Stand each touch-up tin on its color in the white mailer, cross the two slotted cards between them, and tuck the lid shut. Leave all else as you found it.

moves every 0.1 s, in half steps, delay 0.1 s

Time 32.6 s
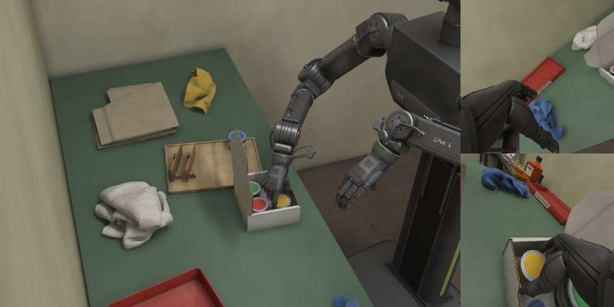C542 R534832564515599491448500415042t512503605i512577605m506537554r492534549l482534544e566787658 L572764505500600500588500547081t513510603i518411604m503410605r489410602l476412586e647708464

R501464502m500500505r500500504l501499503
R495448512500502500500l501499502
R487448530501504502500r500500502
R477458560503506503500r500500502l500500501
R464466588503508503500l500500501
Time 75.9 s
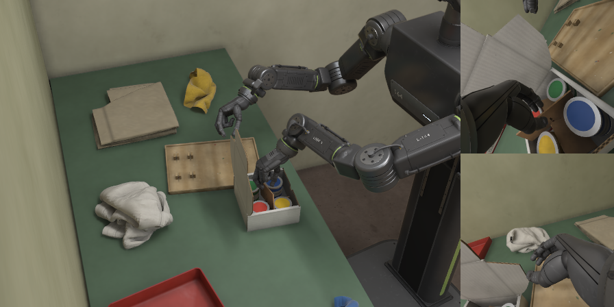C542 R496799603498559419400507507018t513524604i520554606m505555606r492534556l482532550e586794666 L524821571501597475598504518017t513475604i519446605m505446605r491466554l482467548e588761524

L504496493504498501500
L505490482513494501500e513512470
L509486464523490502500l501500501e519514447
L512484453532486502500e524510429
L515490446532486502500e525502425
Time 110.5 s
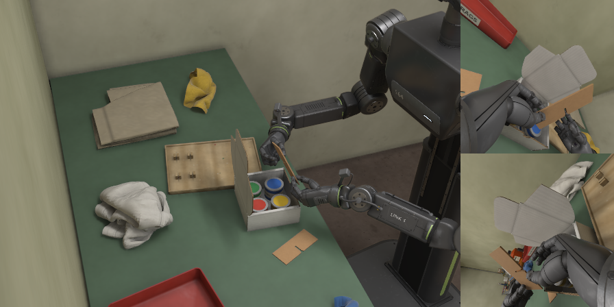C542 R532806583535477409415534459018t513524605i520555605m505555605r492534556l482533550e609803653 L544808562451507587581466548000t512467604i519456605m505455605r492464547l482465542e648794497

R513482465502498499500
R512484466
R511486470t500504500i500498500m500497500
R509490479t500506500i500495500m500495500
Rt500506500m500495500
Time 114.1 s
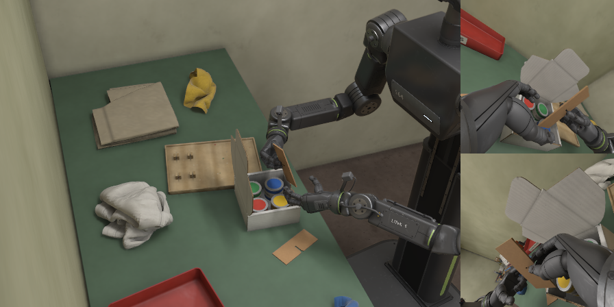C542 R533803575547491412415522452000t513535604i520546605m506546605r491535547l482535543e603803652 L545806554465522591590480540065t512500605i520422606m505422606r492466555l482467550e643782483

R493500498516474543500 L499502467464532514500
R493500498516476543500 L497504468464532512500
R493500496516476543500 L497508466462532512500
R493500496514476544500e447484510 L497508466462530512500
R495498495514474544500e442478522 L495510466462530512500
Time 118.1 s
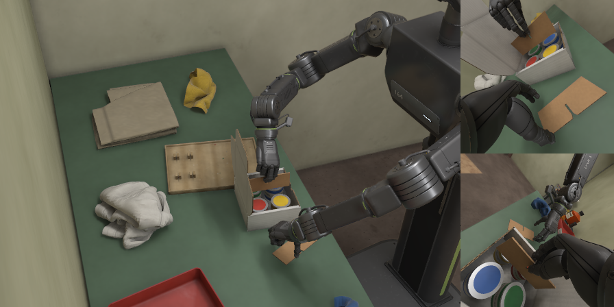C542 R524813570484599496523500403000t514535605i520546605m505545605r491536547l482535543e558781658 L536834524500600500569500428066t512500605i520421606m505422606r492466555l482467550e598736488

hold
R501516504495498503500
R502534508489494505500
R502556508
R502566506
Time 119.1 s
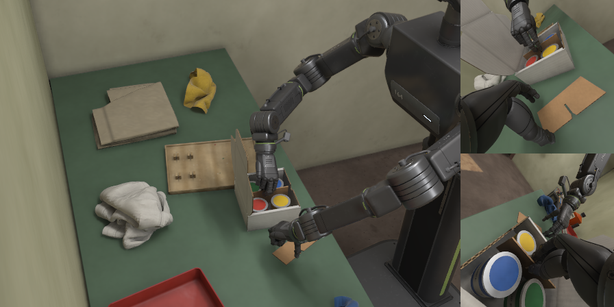C542 R523828571482598491526495403000t514535605i520546605m505545605r491536547l482535543e562784659 L536834524500600500569500428066t512500605i520421606m505422606r492466555l482467550e598737488

R502510501t500499500i500501500m500501500
Rt500499500
R502500499t500498500i500502500m500502500
Rt500498500i500503500m500503500
Rt500497500i500504500m500504500
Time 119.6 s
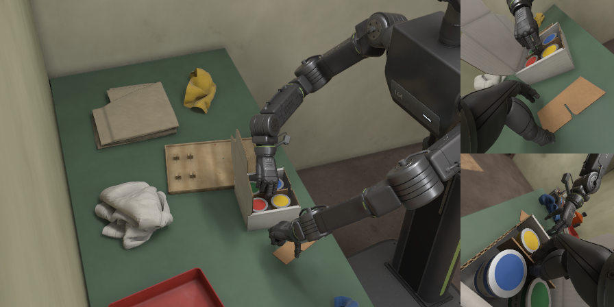C542 R523830571482598491526495403003t513532605i521548605m505548606r491536547l482535543e563785659 L536834524500600500569500428066t512500605i520421606m505422606r492466555l482467550e598736488

Rt500496500i500502500m500502500r500499502l500500501
Rr500499503l500499503
hold
hold
Rt499500500r500500502l500500501
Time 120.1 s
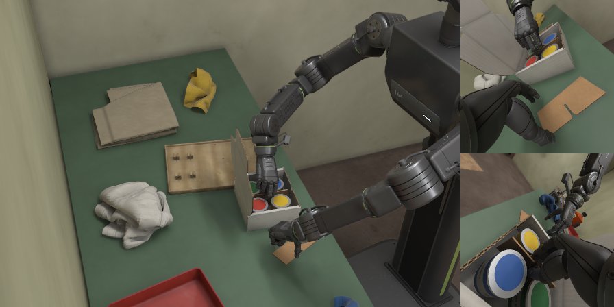C542 R523830571482598491526495403010t513528605i521550605m505550606r491535550l481534546e563785659 L536834524500600500569500428066t512500605i520421606m505422606r492466555l482467550e598737488

Rl500500501
R502494499i499500500l500500501
R502482499r500500502l500500501
R502466499l500500501
R502454499l501500501
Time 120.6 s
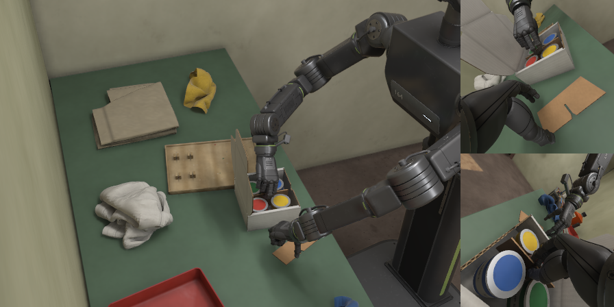C542 R523829571482598491526495403010t512528605i520551605m505550606r491535552l481534547e563785659 L536834524500600500569500428066t512500605i520421606m505422606r492466555l482467550e598737488

R502450501r500500502l501500501
R502452501l500500501
R502458501l500500501
R502472499r500499501
hold
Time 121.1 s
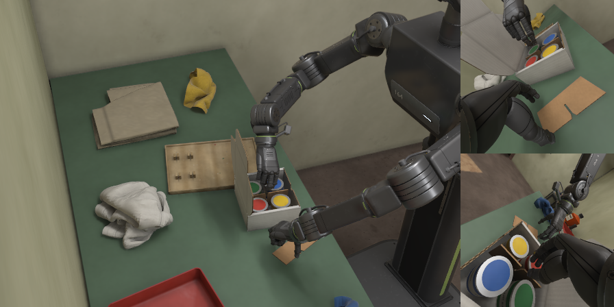C542 R523820571482598491526496403010t512528605i520551605m505550606r491535555l481534549e561783660 L536834524500600500569500428066t512500605i520421606m505422606r492466555l482467550e598737488

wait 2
Rl500499501
hold
L502508499
Rl501500501 L502520499
L502530501
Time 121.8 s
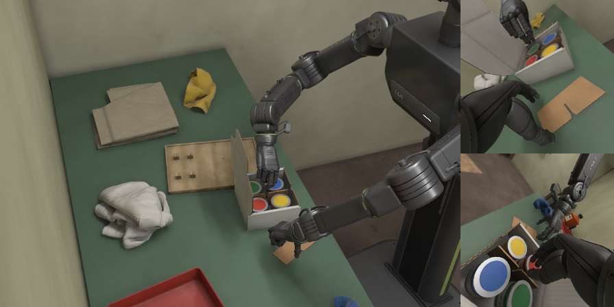C542 R523819571482598491526495403010t512528605i520551605m505550606r492534555l481533550e560782660 L536835524500600500569500428066t512500605i520421606m505422606r492466555l482467550e598737488

L504534501
L504530501
L502522499
L500514500
L500510500
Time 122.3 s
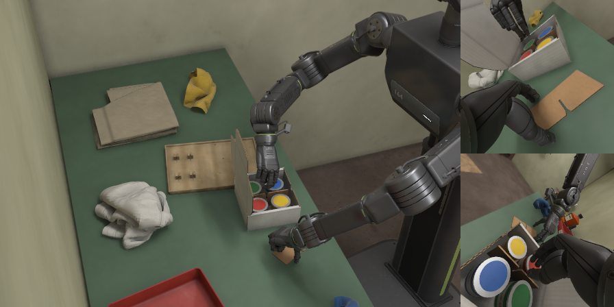C542 R523819571482598491526495403010t512528605i520551605m505550606r492534555l482533550e560782660 L536841524500600500569500428066t512500605i520421606m505422606r492466555l482467550e598742489

L502508499
Lm500499500
hold
L502506499m500498501
Lt501500500
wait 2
L504502499
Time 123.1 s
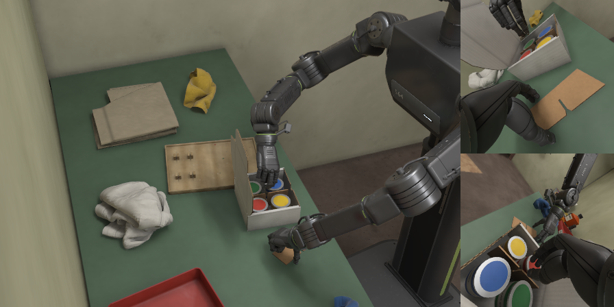C542 R524819571482598491526495403010t512528605i520551605m505550606r492534555l482533550e560782660 L535841524499600500569501428066t512500605i520421606m505423605r492466555l482467550e598744489

L504500499t500496500i500503500m500504501
Lt500495500i500504500m500505501
Lt500495500m500505500
Lt500495500i500504500m500505500
Lt500495500i500504500m500505500
Li500504500m500505500
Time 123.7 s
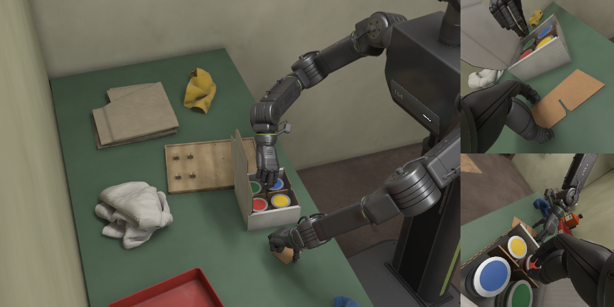C542 R523819571482598491526495403010t512528605i520551605m505550606r492534555l482533550e560782660 L536841524500600500569500428056t513495604i520426606m505426605r492466555l482467550e598744489

Lt500496500i500504500m500505500
Lt500496500i500504500m500505500
Lt500496500i500504500m500505500
Lt500501500i500504500m500505500
Lt500497500i500501500m500501500
Lt501491500i500502500m500502500r500500498l500500498
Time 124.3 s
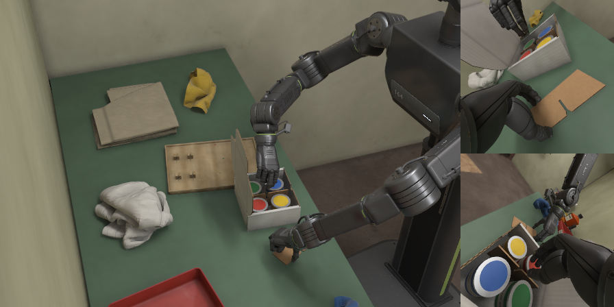C542 R523819571482598491526495403010t512528605i520551605m505550606r492534555l482533550e560782660 L536841524500600500569500428049t512493605i520431606m505432605r492466555l482467550e598743489

hold
Li500503500m500503500r500500497
Lt500492499i500504499m500504499l500500498
Lr500500498
Lr500500498l501500498
hold
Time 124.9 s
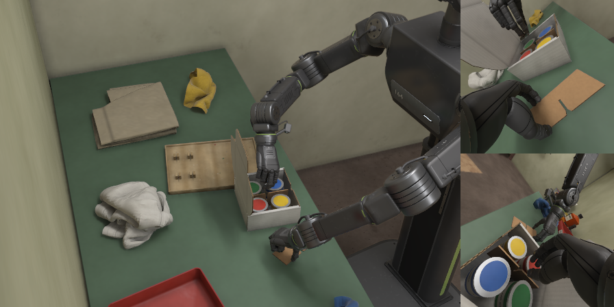C542 R523819571482598491526495403010t512528605i520551605m505550606r492534555l482533550e560782660 L536841524500600500569500428044t513489604i520432605m506432605r492466552l482467547e598743489

Lt500493499i500504500m500504500r500500498l500499498
Lt501494499m500504500
Lr499499498
Ll500499499
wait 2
L502496499
L502492499
L502486499
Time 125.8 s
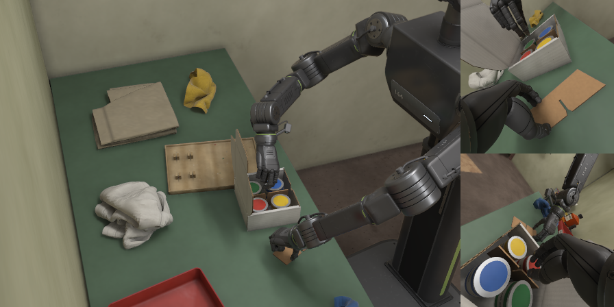C542 R523819571482598491526495403010t512528605i520551605m505550606r492534555l482533550e560782660 L536841524500600500569500428040t513487604i520435605m506433605r491465548l482465544e598743489

L502480499
L504478501
L502478501
L502480499
L502482499
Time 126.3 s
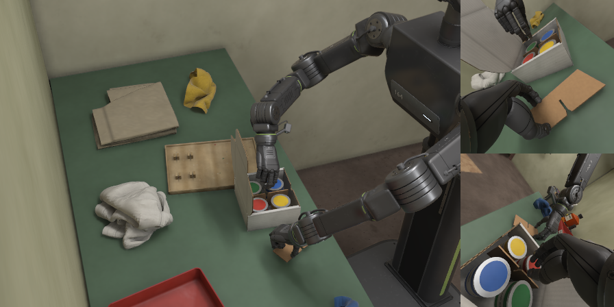C542 R523819571482598491526495403010t512528605i520551605m505550606r492534555l482533550e560782660 L536837524500600500569500428040t513486604i520435605m506433605r491465548l482465544e598740489

L502486499
hold
hold
hold
hold
R505496503498506492500t500496500i500504500m500505500 L507476511496504507500
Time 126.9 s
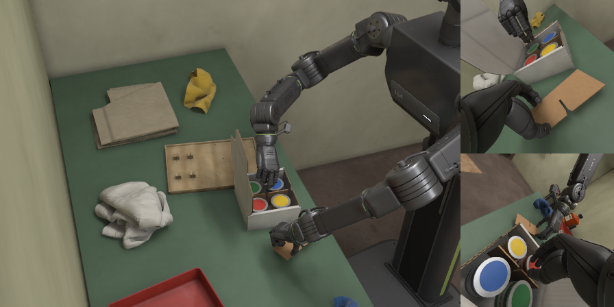C542 R523819571482598491526495403010t512528605i520551605m505550606r492534555l482533550e560782660 L536835524500600500569500428040t513486604i520435605m506433605r491465548l482465544e598738488

R507492504495510483500 L511450524490506515500
R510488508492518471500 L512422538482510526500
R511486510491522465500m500501500 L511406547478510533500
R511486511489524459500 L510400551475512538500
R511488511489526458500 L508402552473512538500e487400537
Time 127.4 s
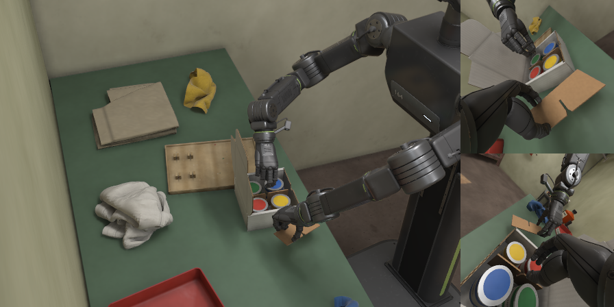C542 R525818572496599488515488402018t512524605i520554605m505555606r492534555l482533550e561782661 L536824530486599491565502424040t513486604i520435605m506433605r491465548l482465544e597726489

R511488510490526457500 L505410550473514538500e490416538
R508488508490526457500 L503416551471514539500e493432535
R508488508490526457500 L502420555471514539500e494446533
R508492508488526456500 L502424560471514539500e494458531
R508492508488526456500 L502428568473514538500e490472532
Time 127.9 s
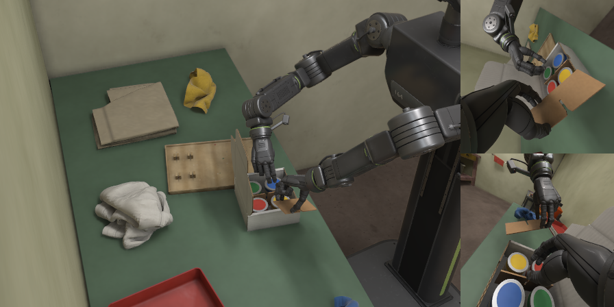C542 R527815573523595479493480402018t512524605i520554605m505555606r492534555l482533550e563783663 L535806540459588475557504418040t513486604i520435605m506433605r491465548l482465544e595709496

R508492508489526458500 L502430576473514538500e487488528
R508494508489526458500 L503434582474514540500e483500529
R508494508489526458500 L506438583473512538500e481512528
R510494506488526456500 L506448575478510533500e481520522
R508494506490526455500 L506458561482508526500e484522517
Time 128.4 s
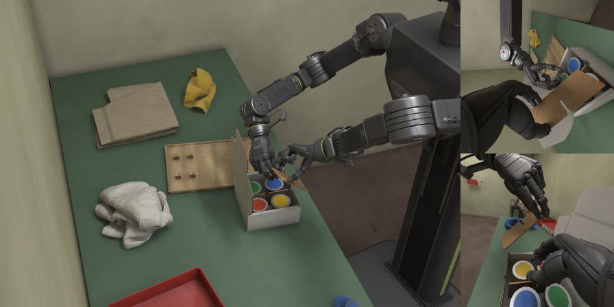C542 R529814575545583466469479407018t512524605i520554605m505555606r492534555l482533550e567785664 L535792555435568465549501413040t513486604i520435605m506433605r491465548l482465544e592705502

R508494506490526457500 L504472538488506518500e489518511
R508496506490526457500
R508496508489526458500
R508496508488526456500
R510496508488526456500
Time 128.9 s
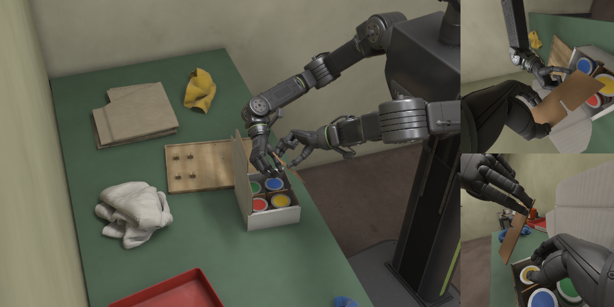C542 R531812576560563451447485416018t512524605i520554605m505555606r492534555l482533550e571787666 L535787562428559463546500411040t513486604i520435605m506433605r491465548l482465544e590708504

R510496506488526456500
R510496506489526458500
R510496506489526458500
R512498507489524458500
R512498507488524456500
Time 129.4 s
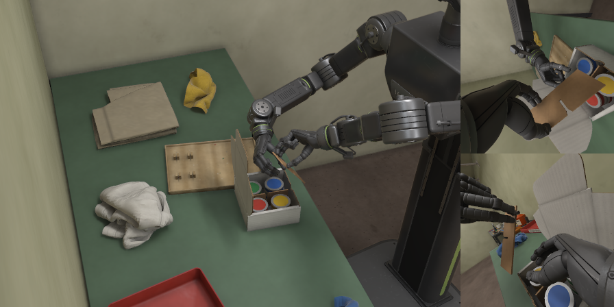C542 R532811577566539436431498428018t512524605i520554605m505555606r492534555l482533550e577789667 L535787562428559463546500411040t513486604i520435605m506433605r491465548l482465544e590708504

R512496505488524456500
R512496505490526455500
R512496505490526455500
R512496505490526455500
R512496505489524458500
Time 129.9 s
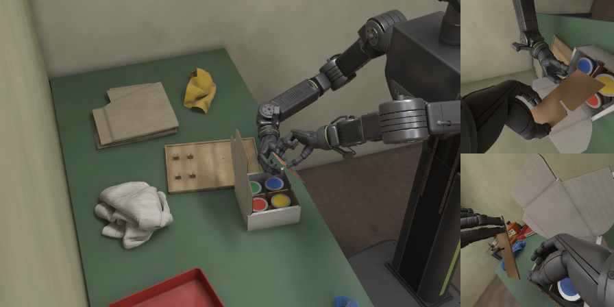C542 R534810578561514422421516441018t512524605i520554605m505555606r492534555l482533550e584791669 L535787562428559463546500411040t513486604i520435605m506433605r491465548l482465544e590708504

R512498505489524458500
R514498505488524456500
R514496505488526456500
R514496505488526456500
R514496505489526458500
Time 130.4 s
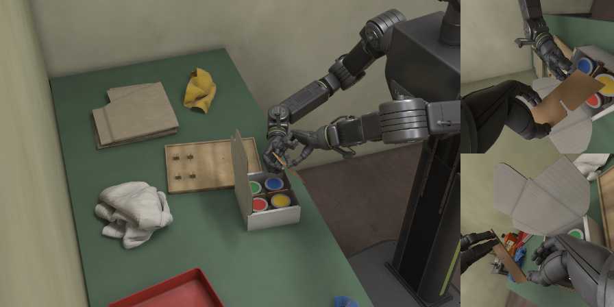C542 R536809578548491413420537452018t512524605i520554605m505555606r492534555l482533550e592792672 L535787562428559463546500411040t513486604i520435605m506433605r491465548l482465544e590708504

R514496505490524455500
R513496503490524457500
R511496503492520463500
R511498501492516471500
R508498500495510483500
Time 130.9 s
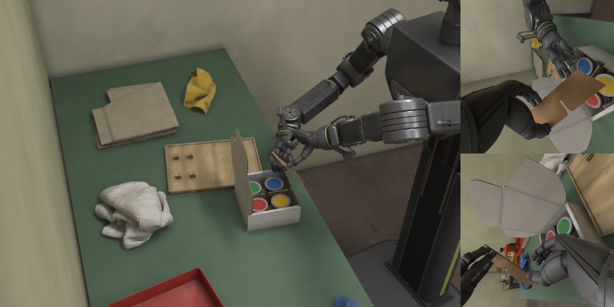C542 R537808579528474408427556462018t512524605i520554605m505555606r492534555l482533550e599791675 L535787562428559463546500411040t513486604i520435605m506433605r491465548l482465544e590708504

R506498500497506490500
hold
R502498499
hold
hold
R508498485
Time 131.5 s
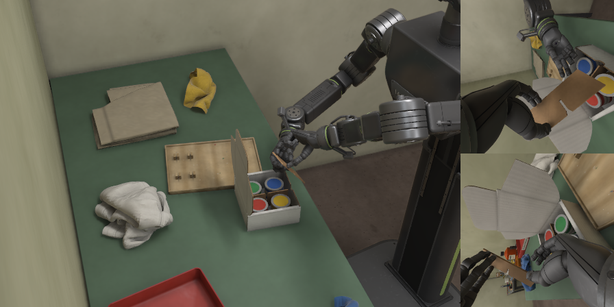C542 R537807579523471407429560463018t512524605i520554605m505555606r492534555l482533550e601791675 L535787562428559463546500411040t513486604i520435605m506433605r491465548l482465544e590708504

R514498474
R518498466499500502500
R517500464
R518500468
R516498473t500505500i500497500m500496500
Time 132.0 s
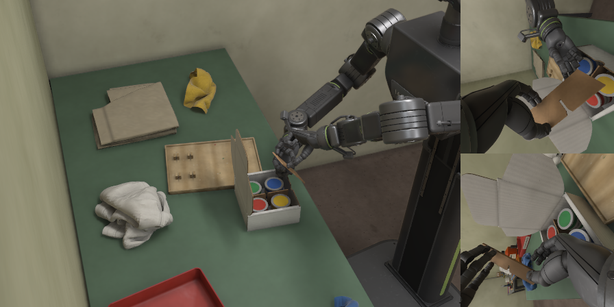C542 R540807574523470407429559463018t512524605i520554605m505555606r492534555l482533550e601792674 L535787562428559463546500411040t513486604i520435605m506433605r491465548l482465544e590708504

R511498480t500507500i500495500m500494500
R509498487i500495500m500494500
Rt500507500i500495500m500494500
Rt500506500i500495500m500494500
Rt500506500i500495500m500494500
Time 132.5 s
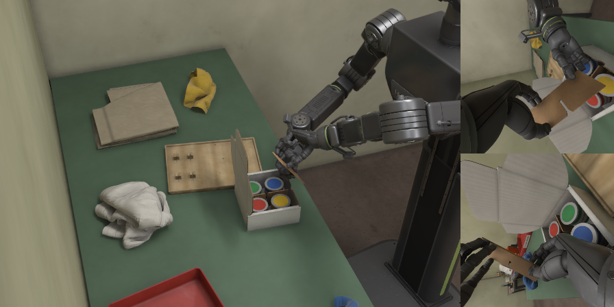C542 R541807571523471407428559463003t512532605i520548606m505547606r492534555l482533550e600793672 L535787562428559463546500411040t513486604i520435605m506433605r491465548l482465544e590708504

Rt500502499i500494500m500498499
Rt501507497i500498499m500497498l500500499
Rt501513496i499497498m499495497r500500498l500500498
Rt502516494i498495496m499493496
Ri499496497r500500497l501500498
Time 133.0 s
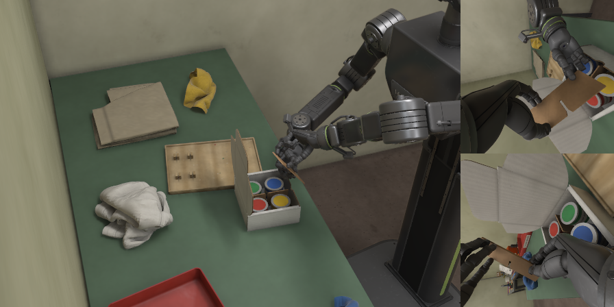C542 R541807571523471407428559463000t512534605i520545606m505545606r492534554l482533549e600793672 L535787562428559463546500411040t513486604i520435605m506433605r491465548l482465544e590708504

Rl501500498
Rr500500498
Rt501513495r500500498l500500498
hold
Ri498494497r500500498l500500498 Lt500495500i499501500m500503499r500499500
Lt500502501i500496501m500498500r500500503l501501502
Rr500501498l500501498 Lt500509501i500491501m500493500l501502504
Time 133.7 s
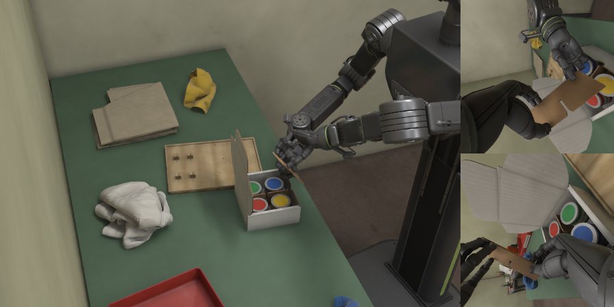C542 R541807571523471407428559463000t512535605i520546605m505546606r492533550l482533545e600793672 L535787562428559463546500411040t513486604i520435605m506433605r491465548l482465544e590708504

Lt500512500i500489500m500491500r500501506l500501503
hold
Lr500501503l500500501
Ri499494498r500501499l500501499 Li500499500l500500501
Lr500500501l500500501
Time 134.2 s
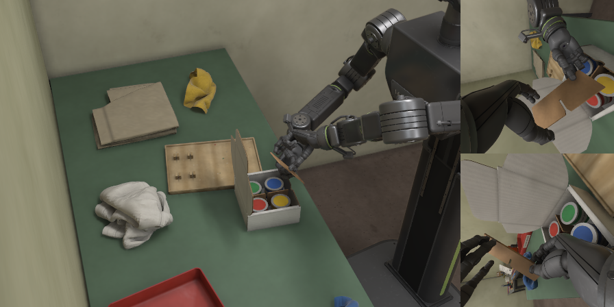C542 R541807571523471407428559463000t512535605i519546605m505546606r492534548l482534544e600793672 L535787562428559463546500411062t513497604i520423605m506424605r491466555l482467548e590708504

Ll500500501
hold
Rr499501499 L513492503l501500501e503506489
L533478506e511510472
L553470488e528522441
L570472454e553534403
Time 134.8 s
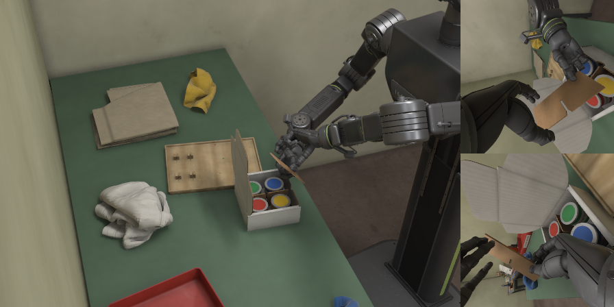C542 R541807571523471407428559463000t512535605i519546605m505546606r491536547l482535543e600793672 L536786562428559463546500411062t513498604i520423605m506424605r491466556l482467549e591709503

R500498500505498503500 L570478427504496499500t500493500i500505500m499506500l500501501e568532391
R496500501510498508500 L557488420513490494500t500488500i500511500m499511500e571524402
R491500505518496514500 L535496437520482490500t500487500i500511500m500512500
R486500510527494522500 L511504464527474486500t500488500i500511500m500512500
R481500513534492526500 L491508484531470485500t500490500i500512500m500512500
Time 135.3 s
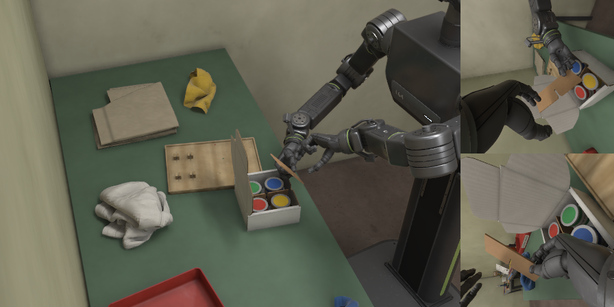C542 R541808571525476406427559465000t512535605i519547605m505546606r491536547l482535543e598792674 L548783551431562463549504413042t513488604i520433606m505433605r492466556l482468550e602714485

R479500514536492527500 L482510495535468484500t500491500i500511500m500507500
R478500512539492529500 L479510497535468484500t500498500i500506500m500505500
R480500512537492529500 L481510497535470484500t500497500i500503500m500503500
R482498511537492529500e439448520 L481510497535470484500t500499500i500502500m500501500
R482498511537492529500 L481510497535470484500t500494499i500504499m500503499r500500498l500499499
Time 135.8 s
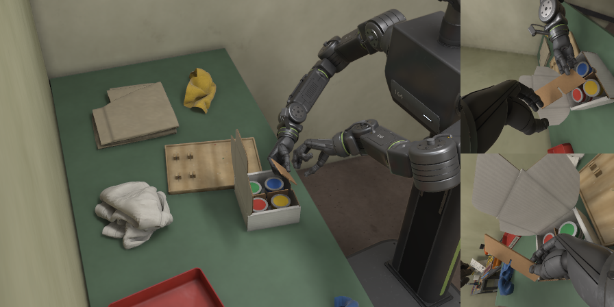C542 R537809573532504405418551474000t512535605i519547605m505546606r491536547l482535543e582780682 L545785549446577466567515428020t513478604i520445606m505445605r492466556l482468550e604719482

R480498512539492529500 L481510497535468484500t499500500i500501500m500501500r500500499l500499500
R480500512539492529500 L481512497535468484500t500496499i500502499m500502499e499524498
R480500510539492531500 L480512495535468484500t500500501i500498500m500499500r500500501e499520498
R480500510537492531500 L480512495535470484500
R482500509537492531500 L480512495535470484500m500499501
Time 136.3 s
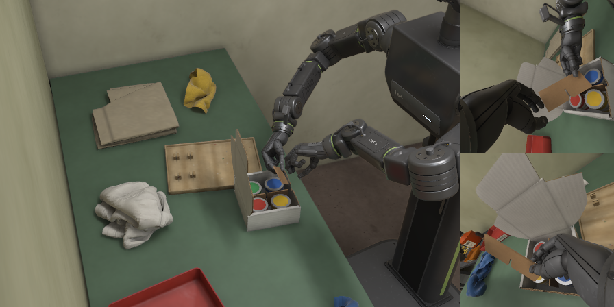C542 R533810576534534412410540481000t512535605i519547605m505546606r491536547l482535543e577777683 L541788549462589477583522449014t513474604i520448605m505447604r492466555l482467550e604724482

R482500509537492529500 L480512495535468484500
R481500507539492529500 L480512495535468484500
R481500507539492529500 L480512495535468484500
R483500507539492529500 L482512495535470484500
R484500509539492529500 L482512495535470484500
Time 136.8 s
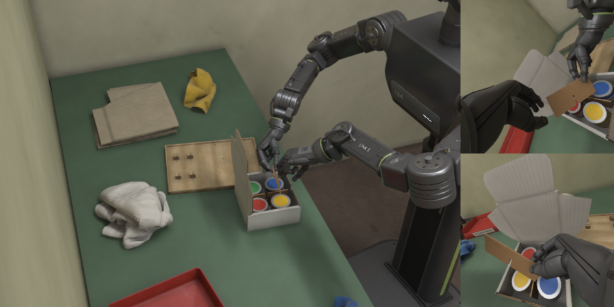C542 R528812578529562427405525484000t512535605i519546605m505546606r491536547l482535543e574777681 L537791548476597493594522474016t513475605i520446605m505446605r492466556l482467550e604730481

R484500509537492529500 L482512495535468484500
R483500507537492529500 L482514495535468484500e502522499
R485500506537492529500 L480514495535468484500
R485502506539492529500 L480514495535468484500
R487502506534492526500 L482514495535470484500
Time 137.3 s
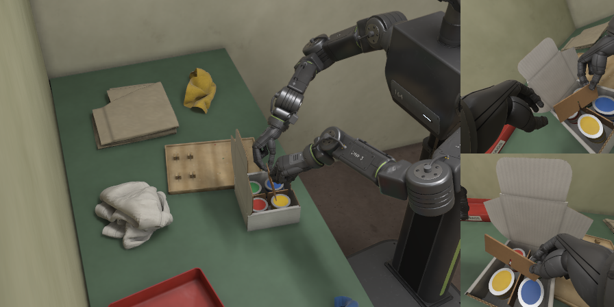C542 R524813580517583447402510483000t512535605i519546605m505546606r491536547l482535543e570777677 L533794548486598513599514499016t513475605i520446605m505446605r492466556l482467550e604735481

R489502505529494523500 L482516496535470484500
R493500504521496515500 L483528507532474487500
L482542526522480490500
L486554541513488494500
L488554549e474542540
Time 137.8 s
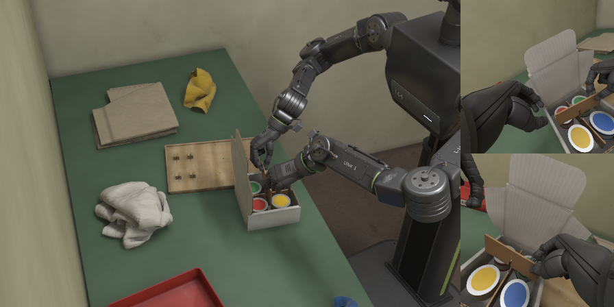C542 R521814582507593464402499480000t512535605i519546605m505546606r491536547l482535543e567778674 L529799549492594533598502520016t513475605i520446605m505446605r492466556l482467550e604741483

L492544539e480532532
L496526524e485518523
L501512510e494508510
hold
hold
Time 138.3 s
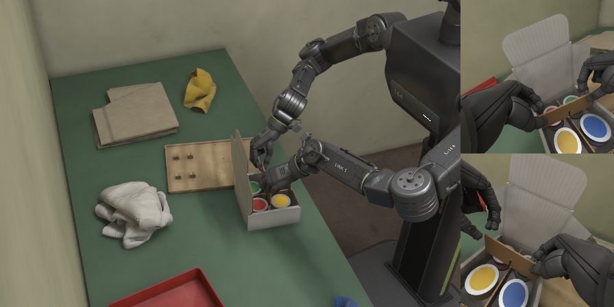C542 R521814582506593465402499480000t512535605i519546605m505546606r491536547l482535543e567778674 L527807556492593535597500523016t513475605i520446605m505446605r492466556l482467550e600747489

hold
R501502498503492503500 L503508503
R501506498505486505500 L502518508
R501506498505488505500 L501528510
L501532510
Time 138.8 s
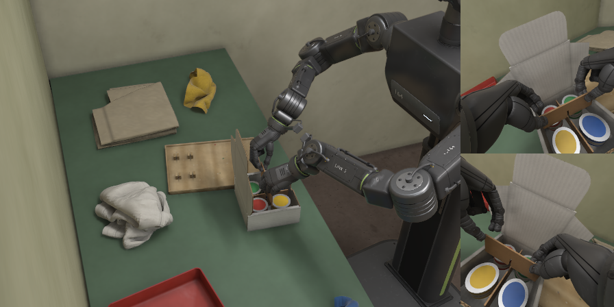C542 R521814582507594466403498476000t512535605i519546605m505546606r491536547l482535543e567778674 L527808557492593535597500523016t513475605i520446605m505446605r492466556l482467550e600748489

L501530510
L501526510
L502520506
hold
hold
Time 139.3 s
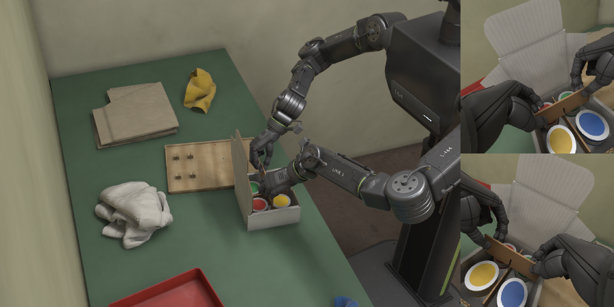C542 R521815582506594467404497474000t512535605i519546605m505546606r491536547l482535543e567778674 L526814559492593535597500523016t513475605i520446605m505446605r492466556l482467550e599752492

Lt500495500i500502500m500503500
Lt500493500i500504500m500505500
L502500501t500493499i500504500m500505500
Lt500493499i500505500m500506500
Lt500494500i500505500m500506500
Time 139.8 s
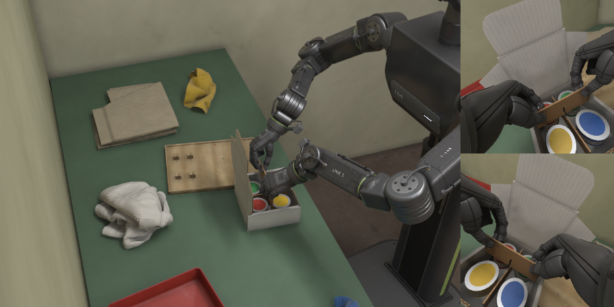C542 R521815582506594467404498474000t512535605i519547605m505546606r491536547l482535543e567778674 L526814559492593535597500523005t513468605i520450605m505451606r492466556l482467550e599753492

Lt500496500i500505500m500506500
Lt500501500i500505500m500501499
Lt500495498i500501499m500503498
Lt501489497i499502499m500504498r500500499l501500499
Lt501484495i499503498m500506497r500500497l501500498
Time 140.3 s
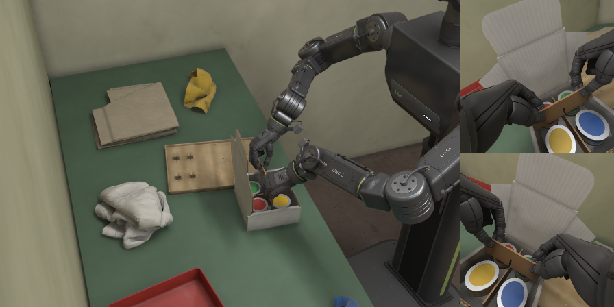C542 R521815582506594467404498474000t512535605i519546605m505546606r491536547l482535543e567778674 L526814559492593535597500523000t512467605i520454605m505454606r492466556l482467550e599753492

Lt502485495i498506498m499507497
Lm499508496l500500498
Lr500500498l500500498
Lr500500498
hold
Lr500500498l500500498
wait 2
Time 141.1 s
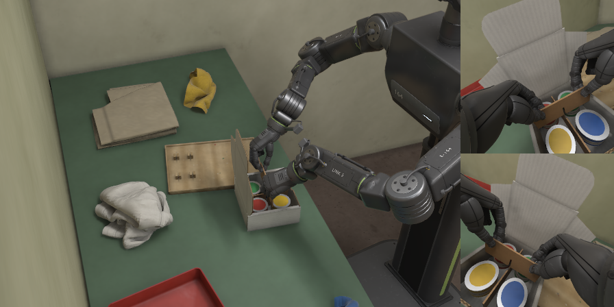C542 R521815582506594467404498474000t512535605i519547605m505546606r491536547l482535543e567778674 L526814559492593535597500523000t512465605i519454606m506454606r492467550l482466545e599753492

R504502499501498504500 L504502499501500502500r500499498l500499498
R506508500500498506500 L506508500499500504500
R506518500t500512496 L506518500
R506526500 L506526500e502516506
R504532499 L504532499t501486495r500499499l500499499e500516508
R502534499 L502534499e502518508
